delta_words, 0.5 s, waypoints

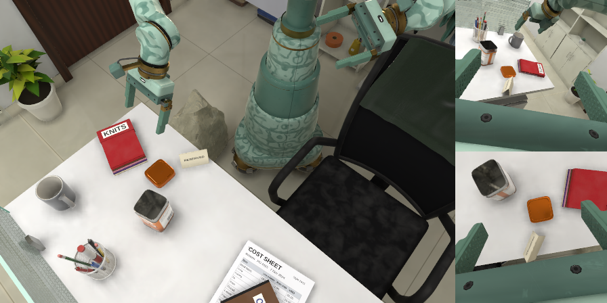R -222 676 495, -31 89 -34, -73 1 68, 110. L 218 535 587, -95 18 -24, -27 -18 94, 110. Camera 977, -2 87 50, 100 2 0

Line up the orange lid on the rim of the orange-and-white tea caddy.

R down 127 near 1 tipaway 0 L up 1 tipaway 0
